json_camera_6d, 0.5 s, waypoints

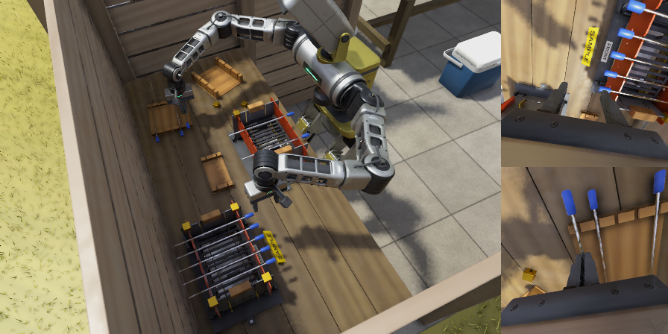R -288 -245 1432, 4 56 83, -96 25 -12, 4. L 46 109 995, 4 56 83, -92 35 -19, 60. Base. Camera 1096, -4 -56 -83
{"right": {"position": [-0.288, -0.245, 1.432], "rotation": [0.279, 0.787, -0.550, -0.959, 0.253, -0.125], "gripper": 0.004}, "left": {"position": [0.046, 0.109, 0.995], "rotation": [0.397, 0.752, -0.527, -0.917, 0.350, -0.190], "gripper": 0.060}, "base": [0.000, 0.000, 0.000]}

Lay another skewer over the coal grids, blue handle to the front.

{"right": {"position": [-0.225, -0.286, 1.331], "rotation": [0.570, 0.666, -0.481, -0.820, 0.493, -0.290], "gripper": 0.000}, "left": {"position": [0.046, 0.109, 0.995], "rotation": [0.396, 0.752, -0.527, -0.917, 0.350, -0.191], "gripper": 0.060}, "base": [0.000, 0.000, 0.000]}
